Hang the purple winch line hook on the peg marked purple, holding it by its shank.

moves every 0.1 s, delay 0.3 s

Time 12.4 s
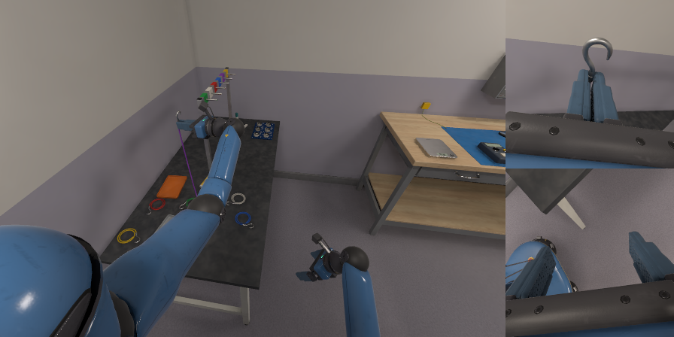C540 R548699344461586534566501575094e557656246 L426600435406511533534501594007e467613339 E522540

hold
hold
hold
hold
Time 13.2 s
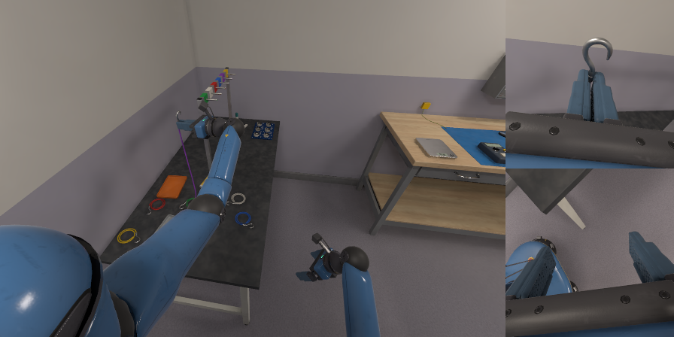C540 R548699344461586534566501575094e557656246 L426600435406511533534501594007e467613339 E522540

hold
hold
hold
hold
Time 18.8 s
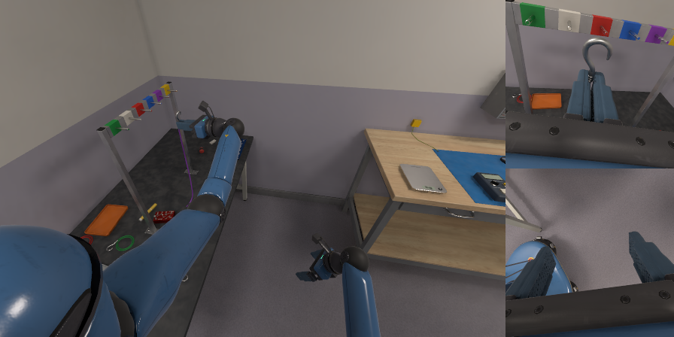C540 R548699344461586534566501575094e557656245 L426600435406511533534501594007e467613338 E522540

B528501509
B529500509
B531500509
B532500509
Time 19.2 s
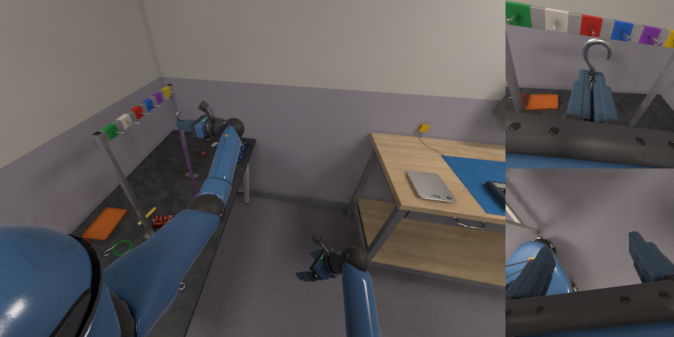C540 R548699344461586534566501575094e557656244 L426600435406511533534501594007e467613338 E522540

B533501510
B533501510
B533501510
B533500510
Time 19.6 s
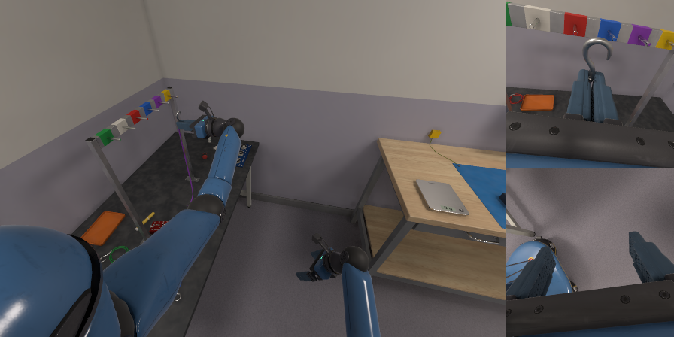C540 R548699344461586534566501575094e557656244 L426600435406511533534501594007e467613337 E522540

B532500510
B531501510
B530501509
B530500509
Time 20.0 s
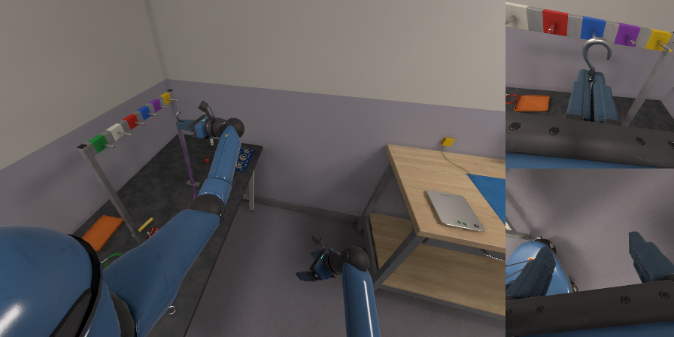C540 R548699344461586534566501575094e557656244 L426600435406511533534501594007e467613337 E522540

B528500508
B526501508
B524501507
B522500506
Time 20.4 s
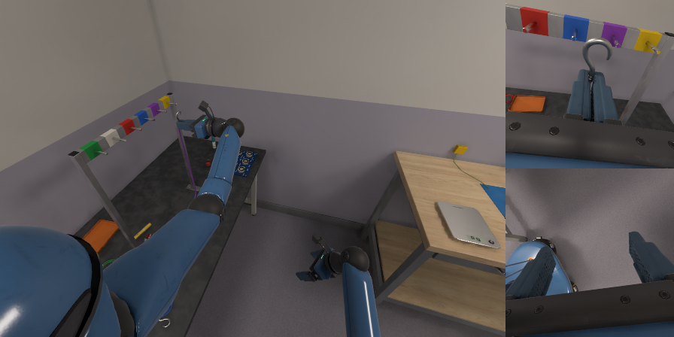C540 R548699344461586534566501575094e557656246 L426600435406511533534501594007e467613339 E522540

B519500506
B516500505
B514500504
B511500503
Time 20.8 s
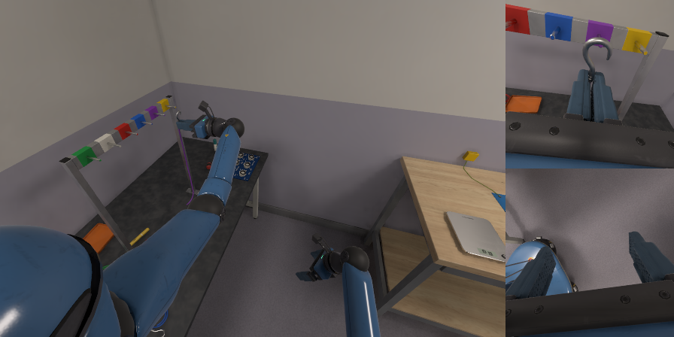C540 R548699344461586534566501575094e557656244 L426600434406511533534501594007e467613337 E522540

B508500503
B505500502
hold
hold
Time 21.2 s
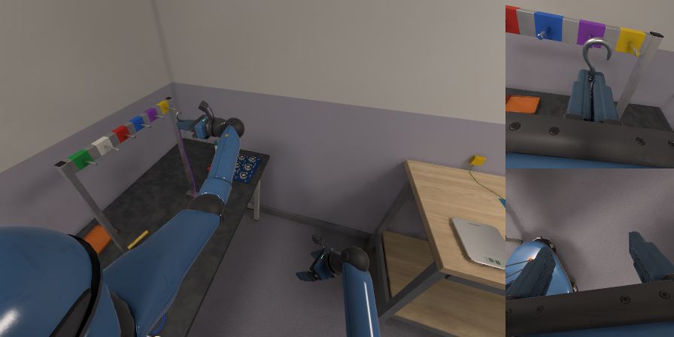C540 R548699344461586534566501575094e557656245 L426600434406511533534501594007e467613338 E522540

hold
hold
hold
hold
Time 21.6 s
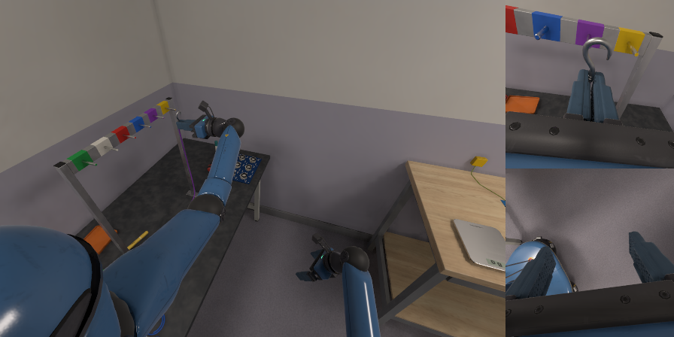C540 R548699344461586534566501575094e557656246 L426600435406511533534501594007e467613339 E522540

hold
hold
hold
hold
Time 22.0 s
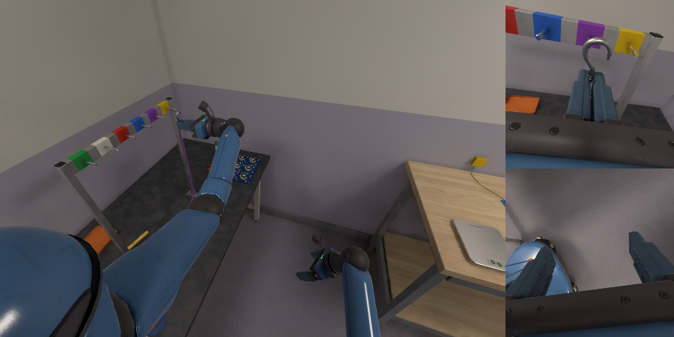C540 R548699344461586534566501575094e557656246 L426600435406511533534501594007e467613338 E522540

hold
hold
hold
hold
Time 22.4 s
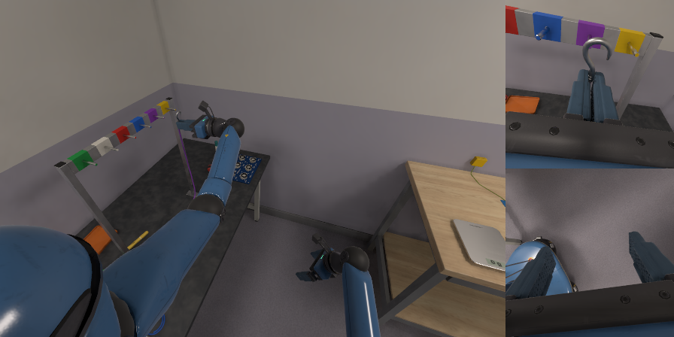C540 R548699344461586534566501575094e557656246 L426600435406511533534501594007e467613339 E522540

hold
L497501500
L493503501
L486506503
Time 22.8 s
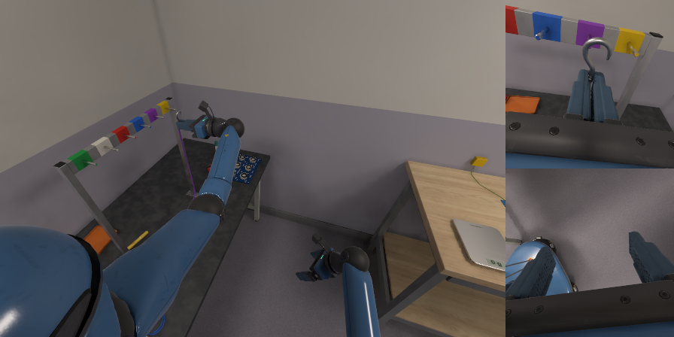C540 R548699344461586534566501575094e557656246 L426600435406511533534501594007e467613339 E522540

L481509504
L478510505
L478509505
L480506504
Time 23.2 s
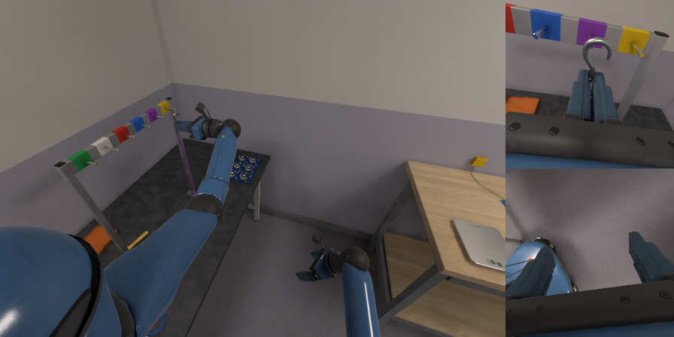C540 R548699344461586534566501575094e557656246 L422602436406511533534501594007e465613339 E522540

L484503504
L486501504
L487500504
L487500504
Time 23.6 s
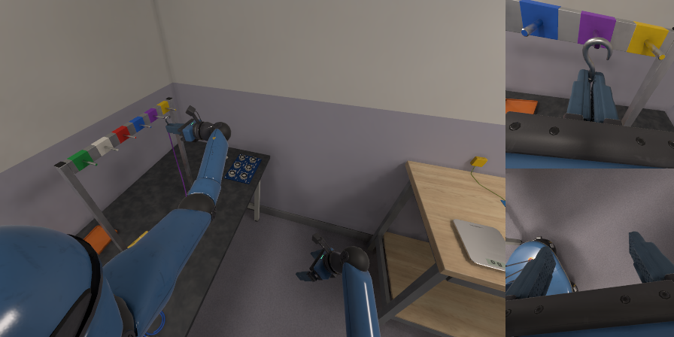C540 R548699344461586534566501575094e557656246 L413606438406511533534501594007e461613339 E522540

L487500504
L487500504
L488501504
L492502503
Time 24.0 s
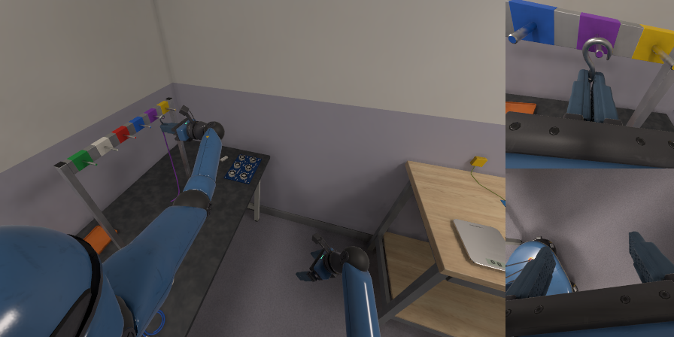C540 R548699344461586534566501575094e557656246 L407606440406511533534501594007e458611341 E522540

L495502501
L498501500
L499502500
hold
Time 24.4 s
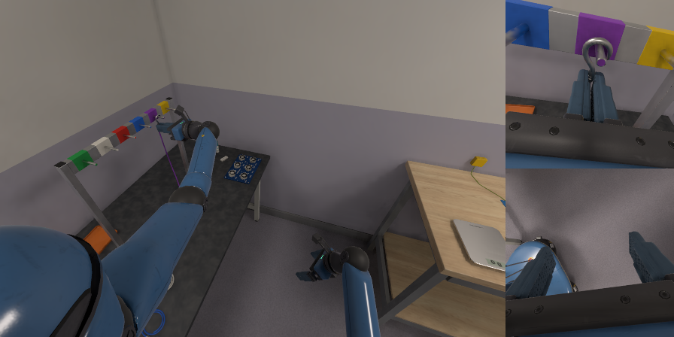C540 R548699344461586534566501575094e557656246 L403607441406511533534501594007e455609342 E522540

hold
hold
hold
hold
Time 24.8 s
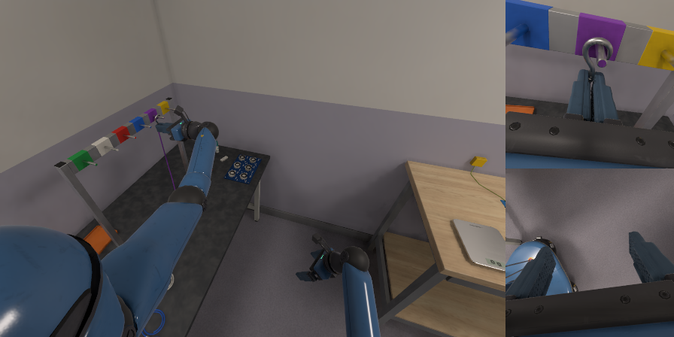C540 R548699344461586534566501575094e557656246 L402607442406510533534501594007e455608343 E522540

hold
hold
hold
hold
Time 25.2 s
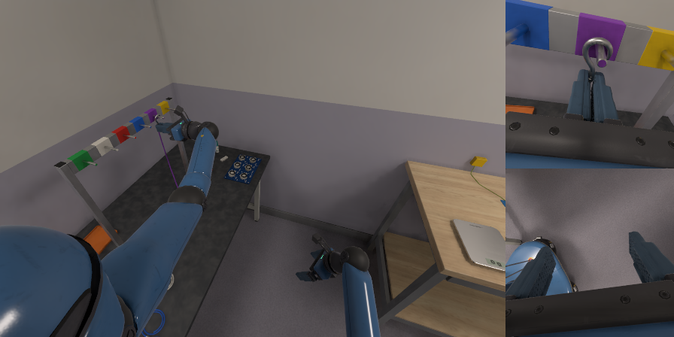C540 R548699344461586534566501575094e557656246 L402607442406510533534501594007e455608342 E522540

hold
hold
hold
hold
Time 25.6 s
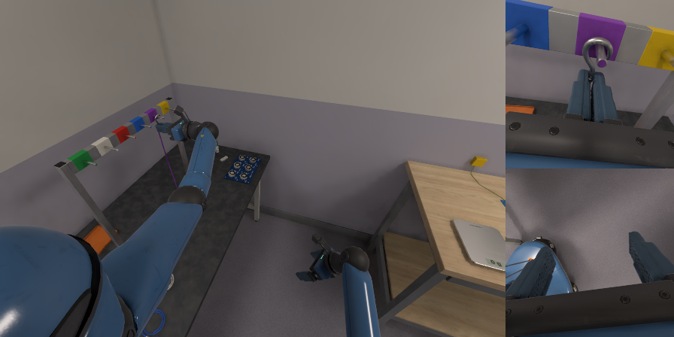C540 R548699344461586534566501575094e557656246 L402607442406510533534501594007e455608342 E522540

L500502500500500500533
hold
hold
hold
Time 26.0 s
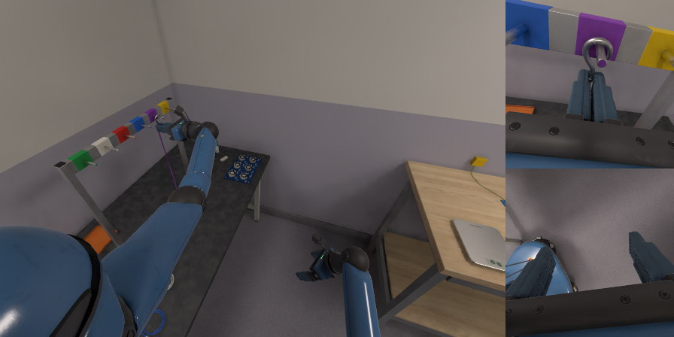C540 R548699344461586534566501575094e557656246 L402607442406510533534501594007e455608342 E522540

hold
hold
hold
hold
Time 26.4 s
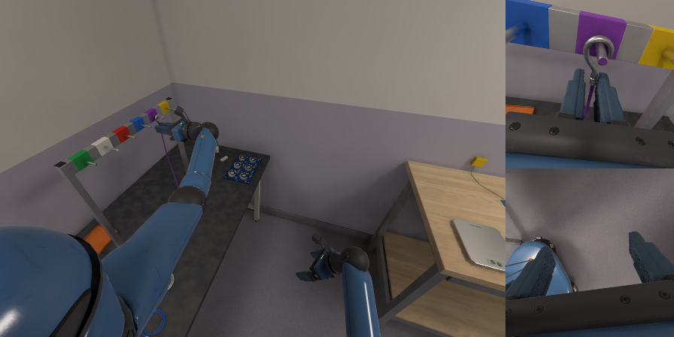C540 R548699344461586534566501575094e557656246 L402607441406510533534501594024e455609342 E522540

L501499499
L503499499
L508500497
L516502495
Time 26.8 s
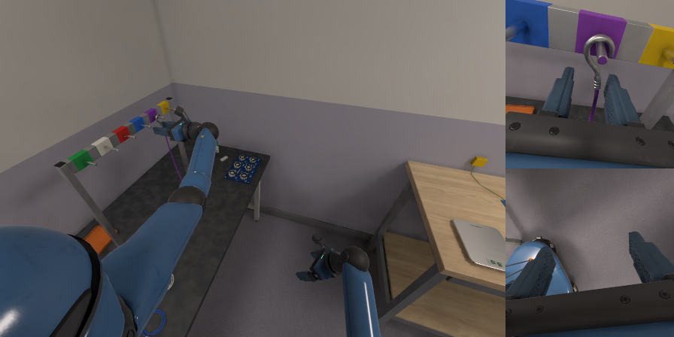C540 R548699344461586534566501575094e557656246 L402607441406510533534501594040e455609342 E522540

L525505492
L534508488
L539511485
L538512485
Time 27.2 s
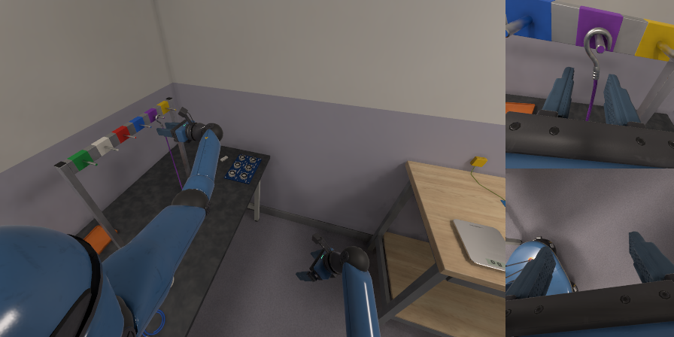C540 R548699344461586534566501575094e558656246 L407608440406510534534501594040e457610341 E522540

L531511488
L520508492
L511504496
L504502498
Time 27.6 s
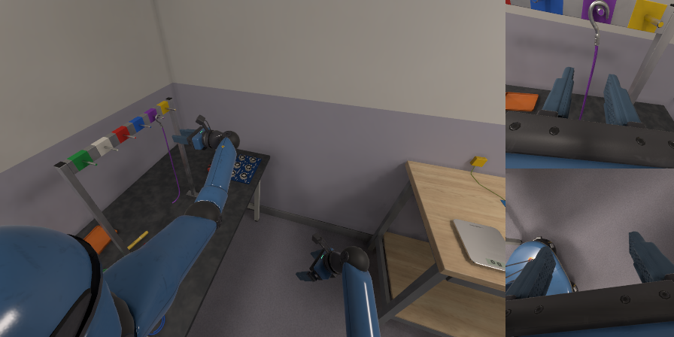C540 R548699344461586534566501575094e557656246 L423613434406510534534501594040e464617337 E522540

hold
hold
hold
hold
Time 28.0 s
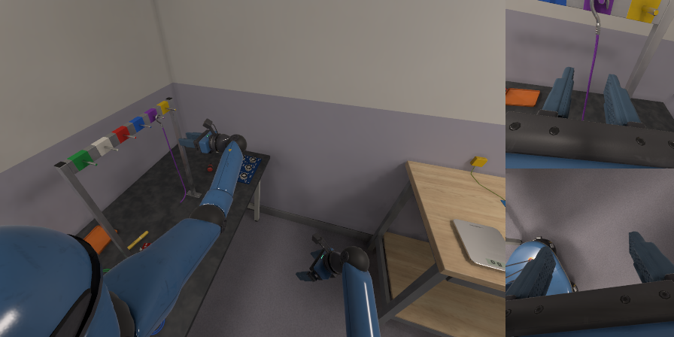C540 R548699344461586534566501575094e557656246 L428615432406510534534501594040e468619335 E522540

hold
hold
hold
hold
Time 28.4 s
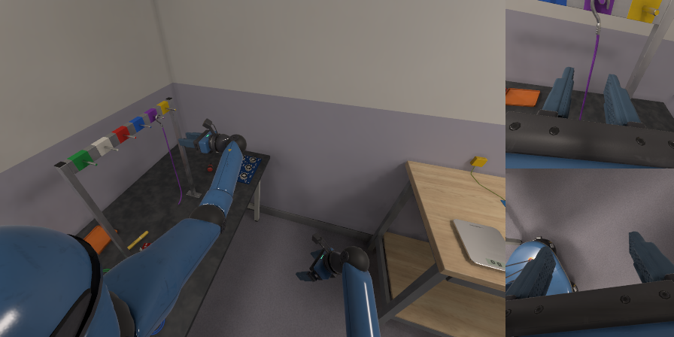C540 R548699344461586534566501575094e557656246 L428615432406510533534501594040e467619335 E522540

hold
hold
hold
hold
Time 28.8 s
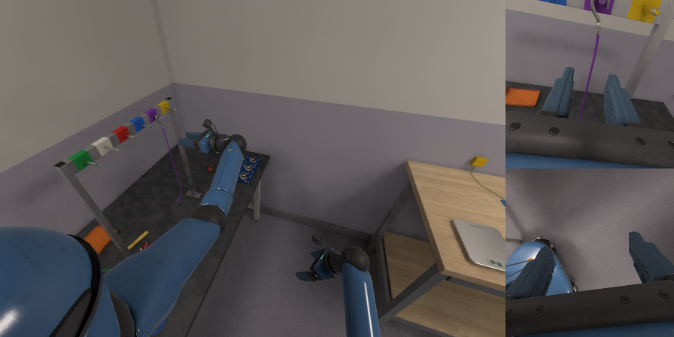C540 R548699344461586534566501575094e557656246 L428615432406510533534501594040e468619335 E522540

hold
hold
hold
hold
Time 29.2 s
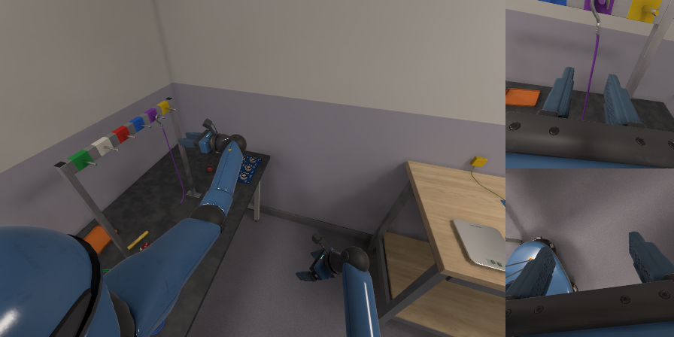C540 R548699344461586534566501575094e557656246 L428615432406510533534501594040e467619335 E522540

hold
hold
hold
hold
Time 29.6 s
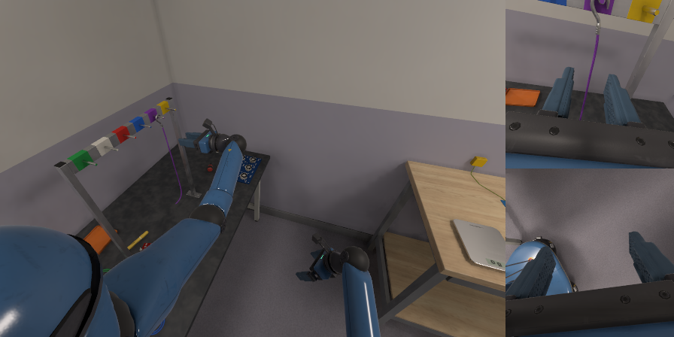C540 R548699344461586534566501575094e557656246 L428615432406510533534501594040e467619335 E522540

hold
hold
hold
hold
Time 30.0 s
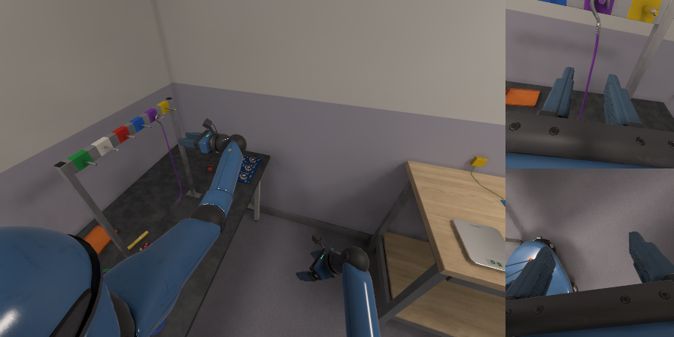C540 R548699344461586534566501575094e557656246 L428615432406510533534501594040e467619335 E522540

done
